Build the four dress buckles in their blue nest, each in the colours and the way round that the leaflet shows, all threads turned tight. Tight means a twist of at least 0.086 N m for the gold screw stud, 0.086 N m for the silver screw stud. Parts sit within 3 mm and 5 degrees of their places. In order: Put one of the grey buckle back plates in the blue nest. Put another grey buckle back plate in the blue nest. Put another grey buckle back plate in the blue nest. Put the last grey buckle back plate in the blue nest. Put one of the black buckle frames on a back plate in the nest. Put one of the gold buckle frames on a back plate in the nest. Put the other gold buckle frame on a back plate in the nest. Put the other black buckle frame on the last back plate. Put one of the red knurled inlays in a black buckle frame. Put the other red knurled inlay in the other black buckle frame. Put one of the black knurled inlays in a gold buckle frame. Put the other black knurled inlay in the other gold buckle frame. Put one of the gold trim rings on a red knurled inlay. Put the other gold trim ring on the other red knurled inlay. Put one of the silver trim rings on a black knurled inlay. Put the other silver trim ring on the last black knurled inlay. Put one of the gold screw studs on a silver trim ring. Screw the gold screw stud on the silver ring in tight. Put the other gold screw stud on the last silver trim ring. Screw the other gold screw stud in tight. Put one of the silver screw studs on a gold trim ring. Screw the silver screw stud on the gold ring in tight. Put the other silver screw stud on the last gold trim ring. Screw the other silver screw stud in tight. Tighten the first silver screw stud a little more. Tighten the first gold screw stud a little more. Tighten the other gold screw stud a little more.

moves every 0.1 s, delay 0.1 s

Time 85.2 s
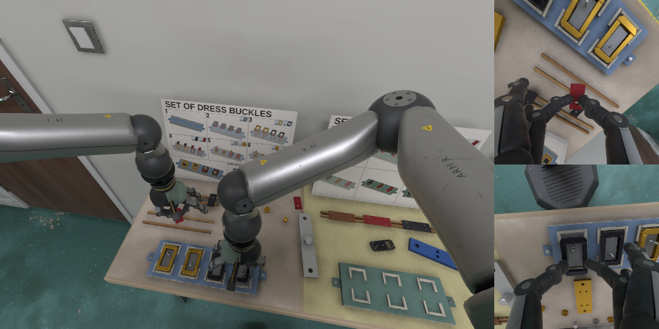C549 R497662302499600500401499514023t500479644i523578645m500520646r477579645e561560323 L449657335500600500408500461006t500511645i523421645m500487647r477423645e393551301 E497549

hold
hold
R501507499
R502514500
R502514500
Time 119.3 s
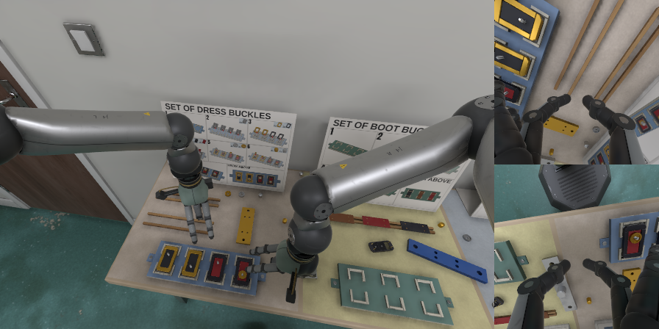C549 R531660296499600501403499524018t500481645i523603629m500517646r477602629e591558316 L465660342500600500468500595017t500518645i523398629m500483647r477402633e406554308 E497549

R528499498499507499500e531500482 L523500531500459500500
R514499499e516498490 L523500532500459499500r500496496e537508510
R504499499 L522501532501459499500r500497497e541503510
L521501531501461500500e543505507
L520502528501464500500e544510505
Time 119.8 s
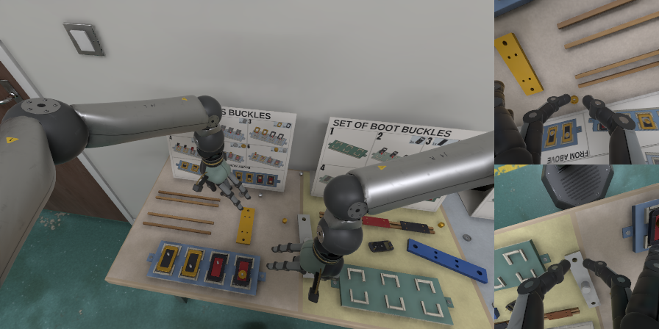C549 R541659295499600500405500532018t500481645i523603629m500517646r477602629e607557309 L478661360500600499411500545017t500518645i523398629m500483647r477399630e425559314 E497549

L514509519501474500500e534515501
L507514509501487500500
L501511503501495500500
L499503500
hold
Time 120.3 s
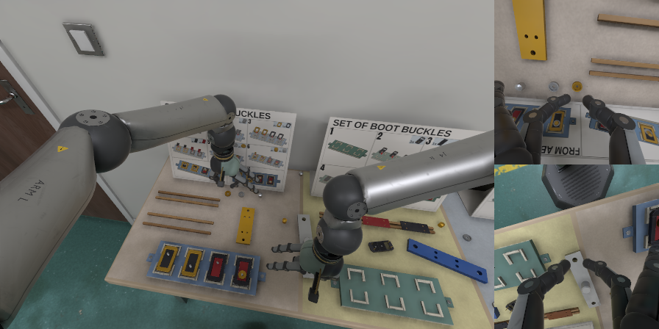C549 R541659295500600500405500532018t500481645i523603629m500517646r477602629e606557309 L483665368500600500401500514017t500518645i523398629m500483647r477398629e440565315 E497549

hold
hold
R500500499
hold
L498499499
hold
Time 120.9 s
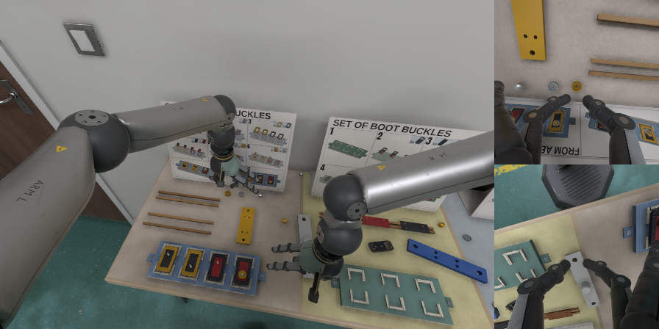C549 R541659295500600500405500532018t500481645i523603629m500517646r477602629e606557309 L483665368500600500401500514017t500518645i523398629m500483647r477398629e439565315 E497549

hold
hold
L500511497
L501522497
L501522497
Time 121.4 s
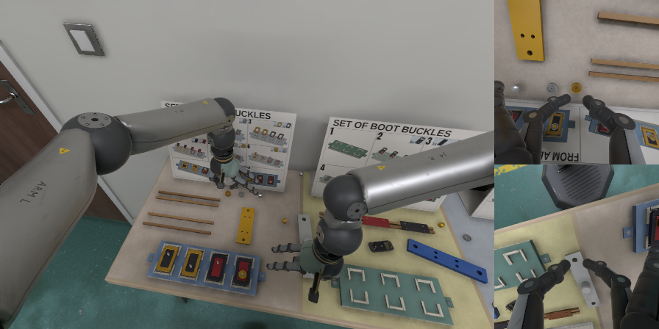C549 R541659295500600500405500532018t500481645i523603629m500517646r477602629e606557309 L483669368500600500401500514017t500518645i523398629m500483647r477398629e440566315 E497549

L501515499
L500508498
hold
hold
L499499499
